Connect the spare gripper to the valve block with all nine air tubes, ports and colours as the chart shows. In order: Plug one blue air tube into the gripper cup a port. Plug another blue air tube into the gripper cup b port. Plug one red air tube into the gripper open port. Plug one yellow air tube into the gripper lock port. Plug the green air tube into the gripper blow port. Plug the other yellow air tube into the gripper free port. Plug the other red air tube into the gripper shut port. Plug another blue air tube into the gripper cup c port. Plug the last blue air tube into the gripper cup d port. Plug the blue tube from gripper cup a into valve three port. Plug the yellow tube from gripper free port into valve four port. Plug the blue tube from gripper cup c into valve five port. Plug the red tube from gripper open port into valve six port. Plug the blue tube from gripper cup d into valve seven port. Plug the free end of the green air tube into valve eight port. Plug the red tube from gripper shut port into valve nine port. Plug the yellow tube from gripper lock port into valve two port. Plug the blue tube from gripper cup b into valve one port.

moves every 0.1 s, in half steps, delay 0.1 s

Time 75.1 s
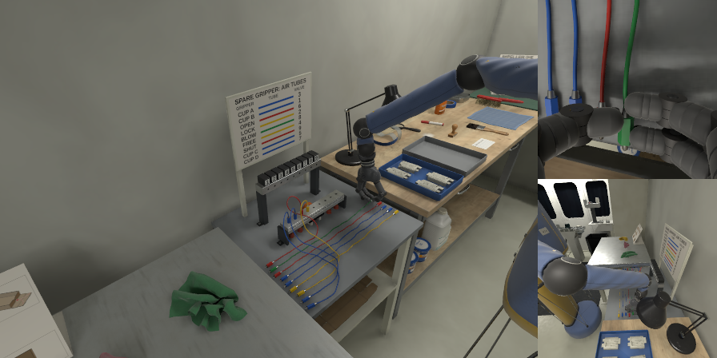C533 R600728544515597481440524576002t500485659i515507660m485513660e669582527

R495452493t500506497i500495498m500495498
R497474493i500494497
R499492496
Rt500506497
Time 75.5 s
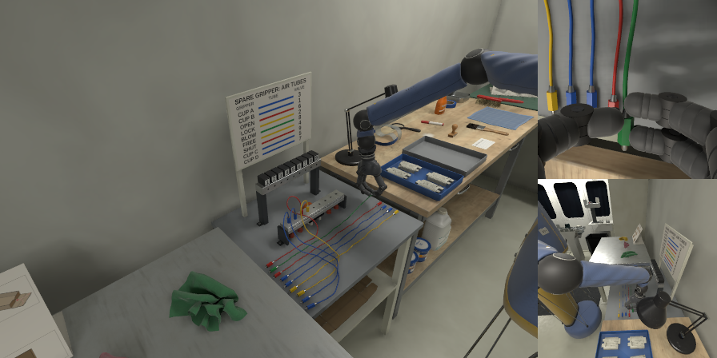C533 R600722543515597481440524576002t500485659i515507660m485513660e671579527

hold
R499496496500500502500t500508496i500493496m500494497
R495480495504502515500t500509495m500493496
R493460493510502528500i500492495m500492496e609478504
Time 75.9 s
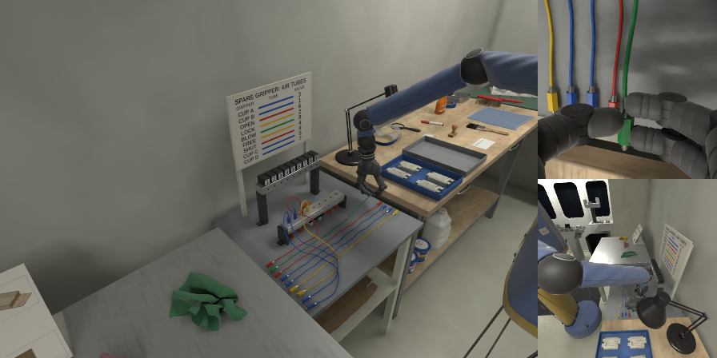C533 R599720543511598482439521577002t500486659i515507661m485513660e675578528

R493444491511504540500t500510494i500491495e646466498
R488438488512504547500m500491496e664474487
R484434487512504551500t500511494
R478436486511504555500
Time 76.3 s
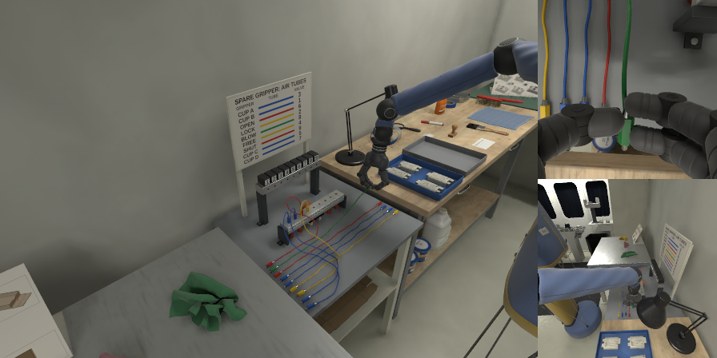C533 R596707542479597491438494579001t500486659i515507661m485512660e704572526

R470438487513504557500t500512493i500490494m500490495
R464442484514504559500
R455446480514506561500t500513492i500488493m500489494
R449454479512508561500e600526458
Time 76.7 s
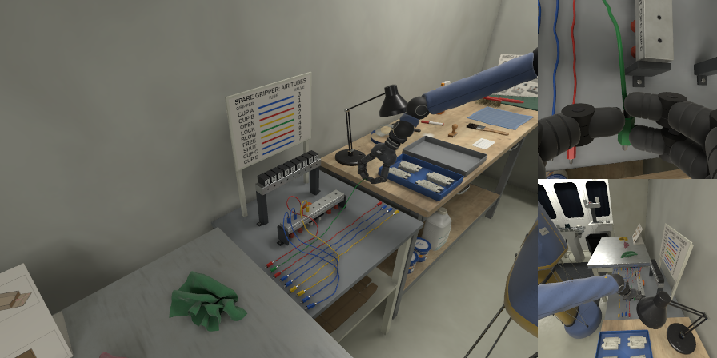C533 R587694539442581502450463578001t500486659i515507661m485513661e730575519

R443464478508516558500
R436476473503524555500
R434490471495530552500
R434500469490534549500
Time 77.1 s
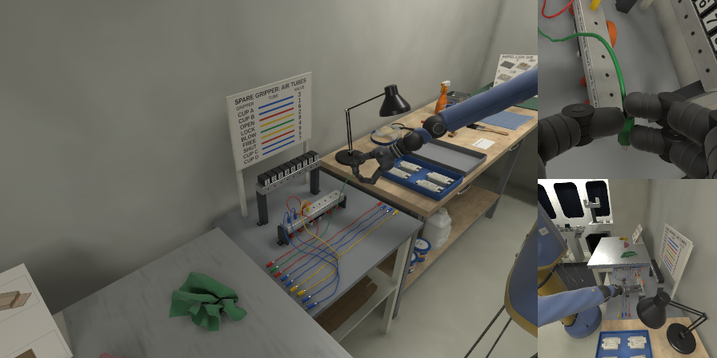C533 R572688534417554515481448583001t500486659i515506661m485513660e735584515

R436510469484536548500e474578496
R439516467478536547500e458586497
R441520468474534546500
R439522467474532546500
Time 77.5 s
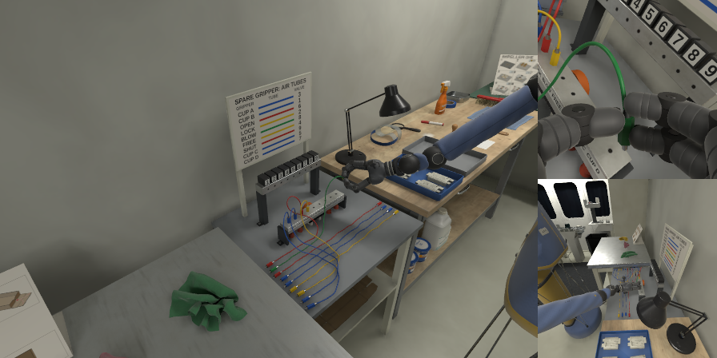C533 R559689529410530530518462591001t500486659i515506661m485513660e724602516

R437526467474528546500
R433528464474524548500e428620472
R429532464478518545500e422614467
R427536463484514538500e423606463
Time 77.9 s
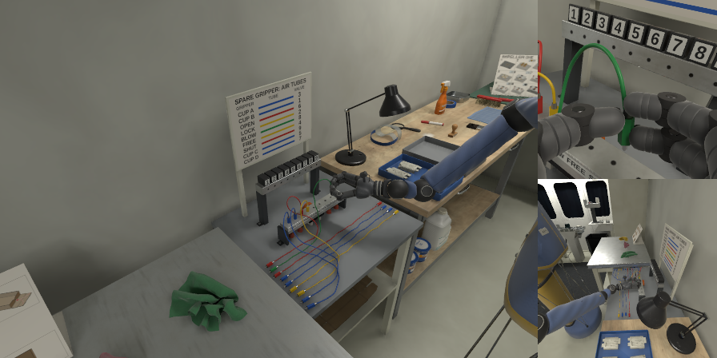C533 R544694523409508541540491591001t500486659i515506661m485512660e707626511

R433538464488510524500e437582467
R441536468e450558473
R454530474499502504500e467538480
R465524480e480524486
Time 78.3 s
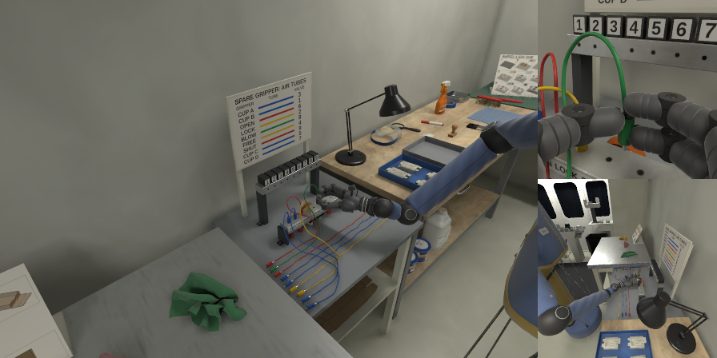C533 R531701517410500544544500590001t500486659i515506661m485513660e692641505

R480514488e493510495
R491506492
hold
hold
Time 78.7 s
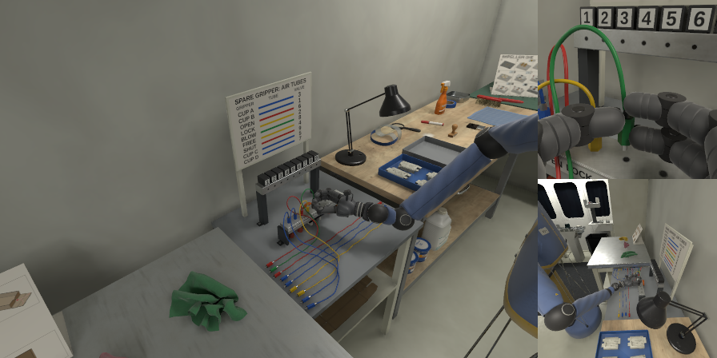C533 R529703516410500545545501590001t500486659i515506661m485513660e689643504

R500504498
R500506500500500498500
R502508500
R502506498
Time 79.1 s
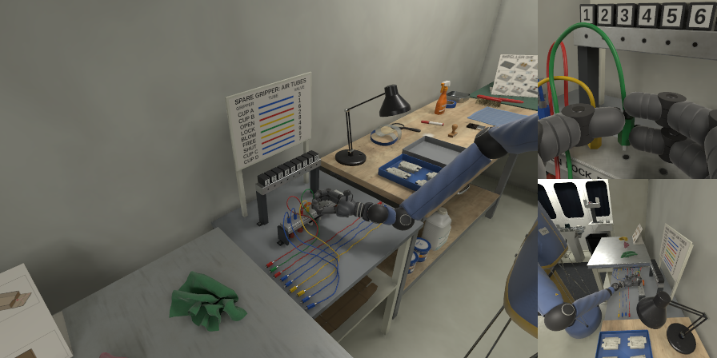C533 R529704516410501545545500590001t500486659i515506661m485513660e689643504

R500508498
R498508498
R499508496
R501508496
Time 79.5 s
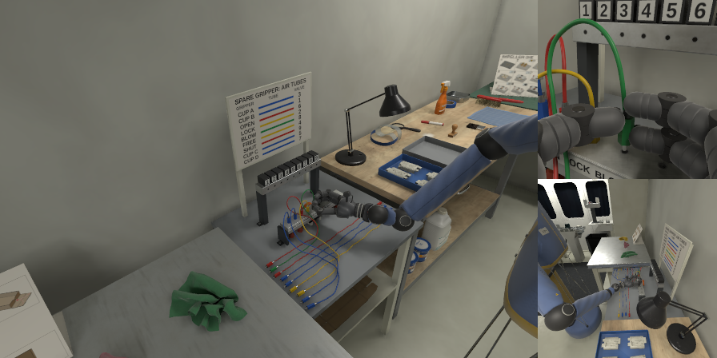C533 R529706516410501545545500590001t500486659i515506661m485513660e689643504

R500510498
R501512496t500514491i500488492m500488493
R501514496
R501518496
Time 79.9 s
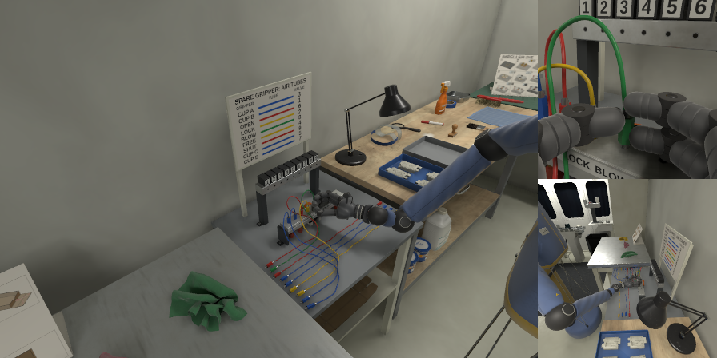C533 R529707516410500545545500590001t500486659i515506661m485513661e689644503

R501518496500500498500
R501520496
hold
hold
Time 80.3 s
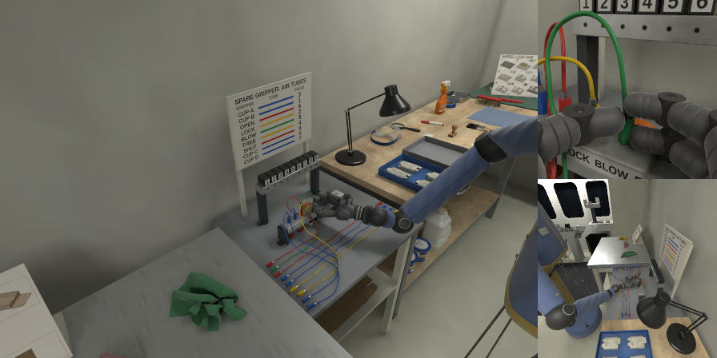C533 R529708516410501545545500590001t500486659i515506661m485512661e688645503

R499506494i500488493
R499502494t500509494i500493495m500492495
Rt500501498i500503498m500499498
R501500492t500495500i500510499m500504499e512494504
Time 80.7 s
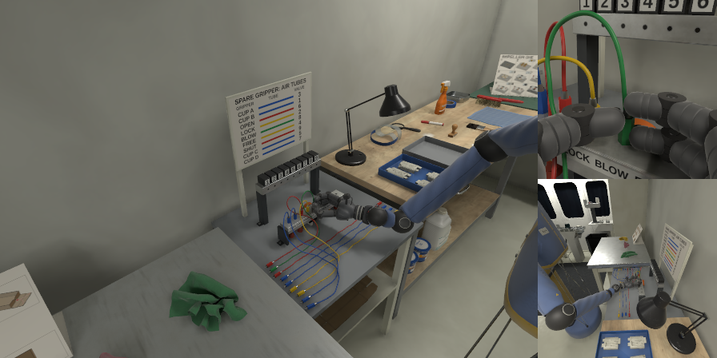C533 R529708516410501545545499590002t500486659i515508661m485513661e689645503

R513500486t500494500i500511499m500505499e522492504
R530496481500500500500m500505500e538488504
R552490478501498494500t500498500i500504500m500504500e563470513
R567484485503496484500m500501500e583446524
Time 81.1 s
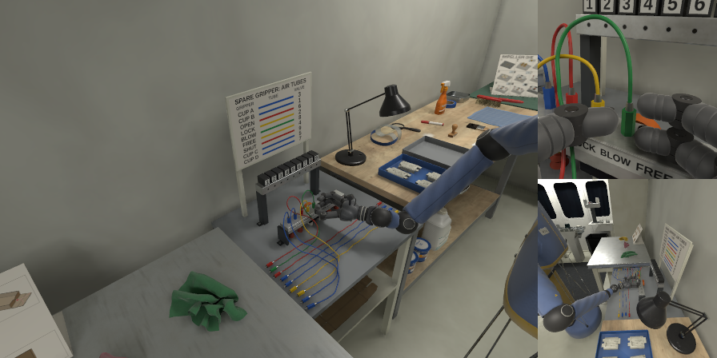C533 R535707513410503544544498590015t500481659i515518660m485518660e694642504

R576474493505492472500e601410537
R581468501504486462500m500499500e612380543
R586464506505482458500e621362539
R590462505505478456500e623356527
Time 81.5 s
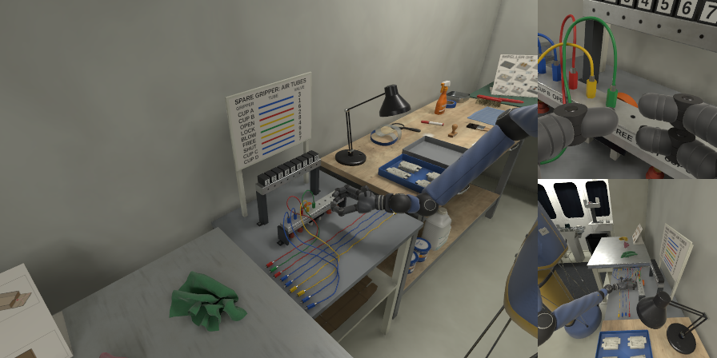C533 R553702513410524537535485593015t500481658i515518660m485518660e713621512

R592462505505474456500e628354513
R596462506504472454500e624356500
R598468506504470454500e613370489
R596478510506470452500e596390482
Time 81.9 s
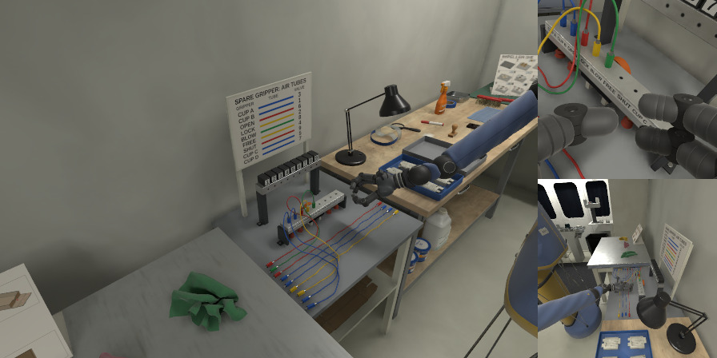C533 R574695514417550523510473596015t500481658i515518660m485518660e735594514

R591494511508470451500e574416480
R587508511508472451500e551436484
R581522512511476449500
R573532512515478450500
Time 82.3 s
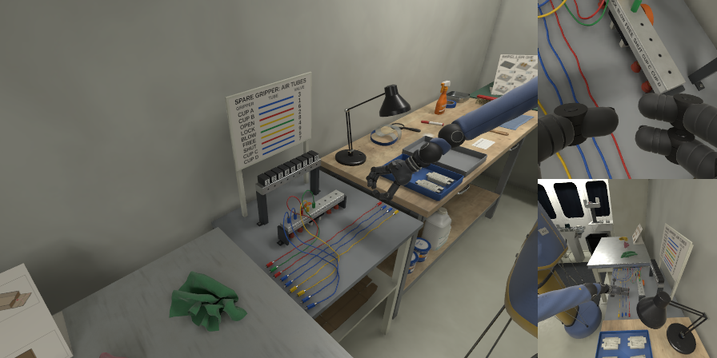C533 R594697516435575514481467592015t500481658i515518660m485518660e744581512

R567540513515478448500
R565548513515480448500
R563554513515482448500e456494521
R561558512515480448500e445498525
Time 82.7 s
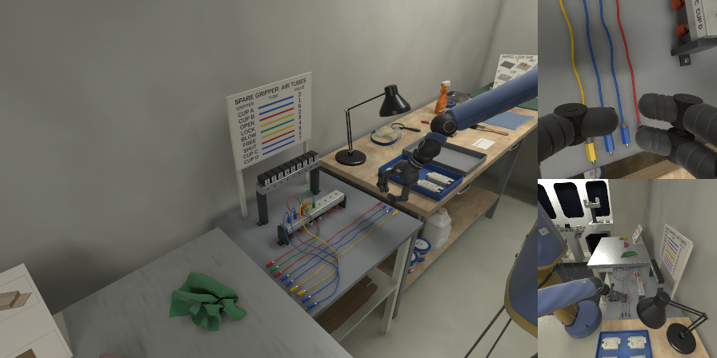C533 R609708520462591516456467583015t500481658i515518660m485518660e736579516

R553564511512482453500e441508523
R537570508508488465500e453520516
R522566502504494478500e470520509
R508554499
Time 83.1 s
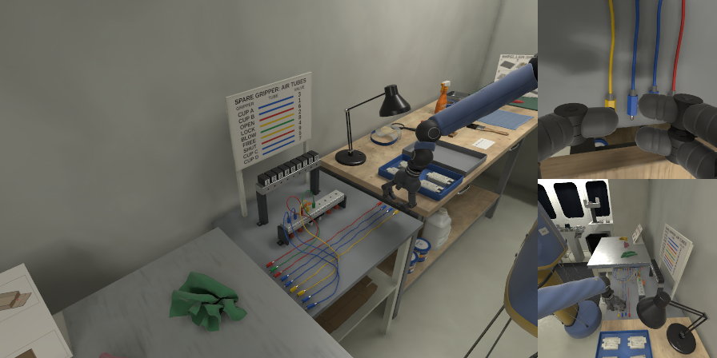C533 R619722522483597518440475576015t500481658i515518660m485518660e723582521

R502534498503500496500
R501514496
hold
R499498496500500498500
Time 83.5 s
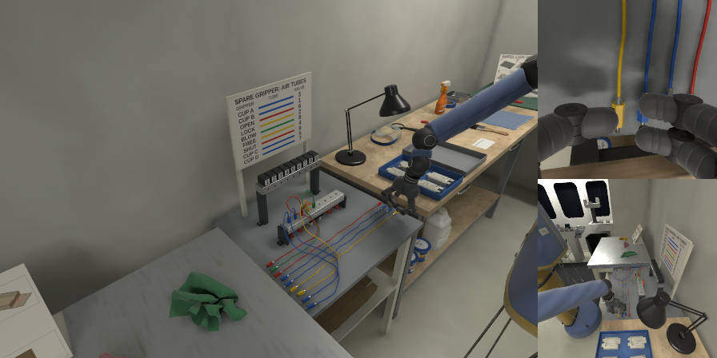C533 R619727522485597519440475576015t500481658i515518660m485518660e721584521

R498500498
hold
R498510498
R500526498
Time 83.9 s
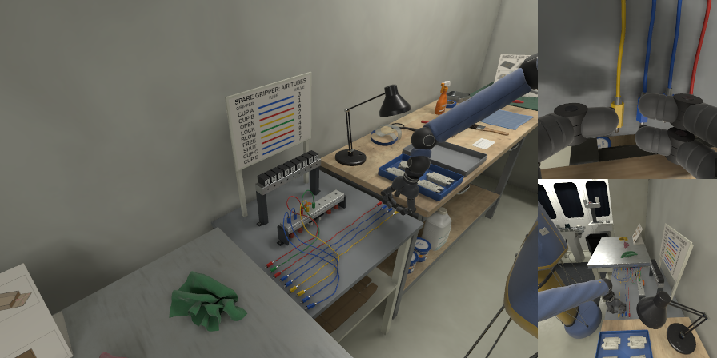C533 R619727522485597519440476576015t500481658i515518660m485518660e720584521

R500534498
R500530498
R503522496
R501516494498500500500
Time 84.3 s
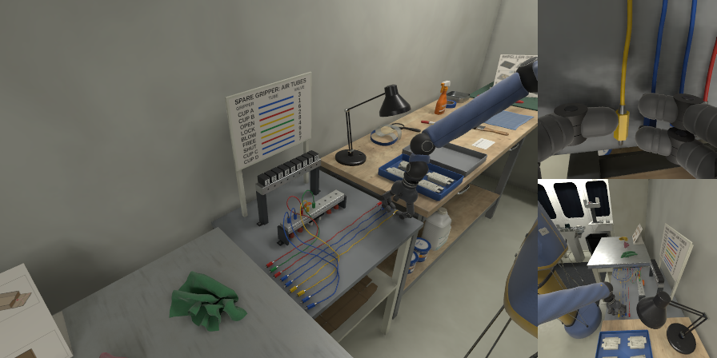C533 R619734523486597519440476576015t500481658i515518660m485518660e718588521

R502510490494500497500
R504504488491500492500e502494500
R506504489489500490500
R506502489489500492500
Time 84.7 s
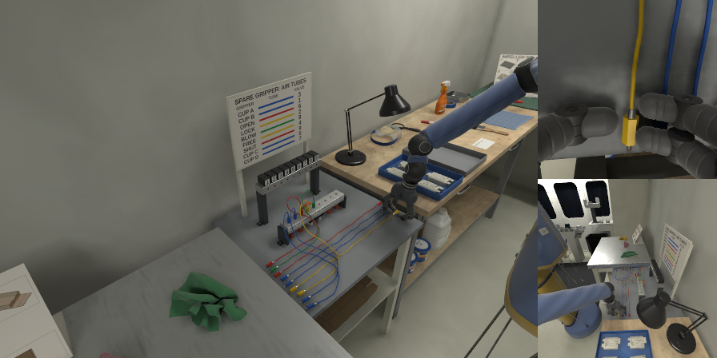C533 R620735521490599513439483577014t500481658i515518660m485518660e715587522

R506500491491500494500
hold
hold
R499500496500500498500
